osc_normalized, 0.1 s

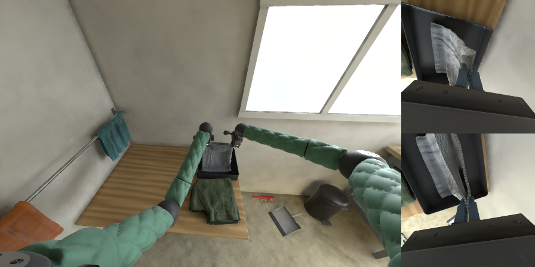R 927 -109 1009, 31 17 -94, 94 8 33, 5. L 912 65 1010, 34 -7 -94, 94 8 33, 7. Base. Head 9 37. Camera 154 10 1704, 78 12 -61, 15 -99 0

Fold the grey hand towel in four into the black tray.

[0.055, 0.003, -0.051, 0.009, -0.013, 0.001, 1.00, 0.051, 0.005, -0.050, -0.009, -0.021, 0.000, 0.90, 0.000, 0.000, 0.000, 0.000, 0.000]
